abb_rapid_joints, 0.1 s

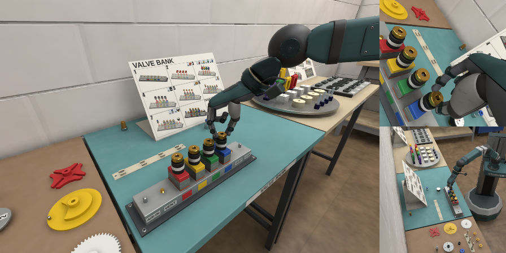R joints 38 41 56 46 0, 634 -436 123, 0 0 -100, 79 -62 0, 2, tips 3 34 124, 26 59 125, 6 45 70. Torso joints 472. Base. Camera 797 -56 360, -18 -86 -47, -98 21 -2
MoveAbsJ [38.4,40.8,56.3,45.7,-0.4], vmax, fine, tool0;
g_MoveTo 2.5;
Set_thumb [3.4,34.5,123.9];
Set_index [26.2,59.2,125.3];
Set_middle [6.2,44.7,70.3];
Set_torso [472.1];
Set_base [0.0,0.0,0.0];

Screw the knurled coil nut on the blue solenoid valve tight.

MoveAbsJ [38.5,40.8,56.4,45.7,-0.4], vmax, fine, tool0;
g_MoveTo 0.0;
Set_thumb [14.0,39.4,121.9];
Set_index [20.3,54.2,122.2];
Set_base [-0.2,0.0,0.0];
